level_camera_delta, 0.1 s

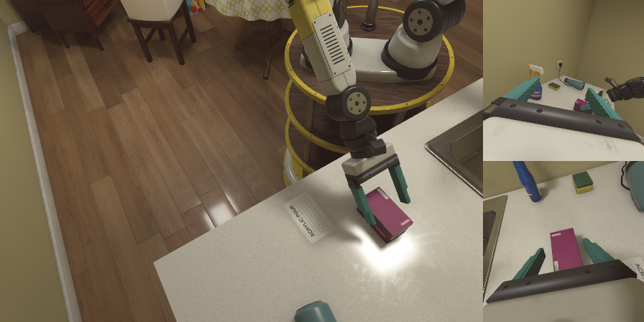R 257 720 340, 34 71 -61, -87 0 -49, 90. L 533 517 453, -55 7 -83, -83 4 56, 110. Camera 785, -9 82 57, 99 11 0

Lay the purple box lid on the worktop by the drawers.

R499500500500500500473 L500500500500500500500
